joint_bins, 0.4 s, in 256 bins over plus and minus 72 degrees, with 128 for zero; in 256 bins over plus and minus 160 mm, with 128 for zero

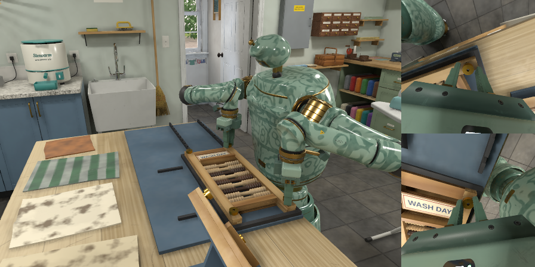R joints 100 8 -78 122 -132 127 129, 330 11 937, 0 -1 -100, -87 -50 0, 23. L joints 137 101 -109 132 144 -132 -132, 328 426 938, -1 0 -100, 56 83 -1, 35. Torso joints 222. Base. Camera 793 1029 1420, -30 -88 -37, -95 32 -1

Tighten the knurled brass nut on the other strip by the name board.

127 128 129 129 127 129 134 0 128 128 128 128 128 128 128 82 128 128 128 128
